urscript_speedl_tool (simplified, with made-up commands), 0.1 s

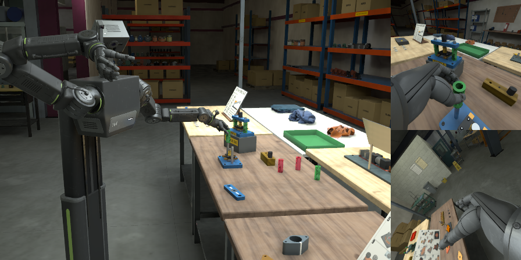R -210 72 1147, 94 23 -25, -32 30 -90, 81, tips 13 -10 103, 18 89 104, 3 90 105, -11 90 102, -24 88 86. L 193 537 2222, 66 73 -17, -30 5 -95, 22, tips 14 -21 104, 19 -55 106, 5 -56 105, -8 -36 47, -19 -35 42. Base. Camera 714, 0 23 97, 100 0 0

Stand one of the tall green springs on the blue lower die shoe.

right: speedl(in_tool([0.000, 0.000, 0.000, 0.00, 0.00, 0.00]), a=5)
right: rq_move(0)
right: set_thumb([0.000, 0.000, 0.000])
right: set_index([0.000, 0.000, 0.000])
right: set_middle([0.000, 0.000, 0.000])
right: set_ring([0.000, 0.000, 0.000])
right: set_little([0.000, 0.000, 0.000])
left: speedl(in_tool([-0.092, -0.001, 0.097, 0.00, 0.00, 0.00]), a=5)
left: rq_move(233)
left: set_thumb([0.000, 0.000, 0.000])
left: set_index([0.000, 0.000, 0.000])
left: set_middle([0.000, 0.000, 0.000])
left: set_ring([0.000, 0.000, 0.000])
left: set_little([0.000, 0.000, 0.000])
set_base([0.000, 0.000, 0.00])
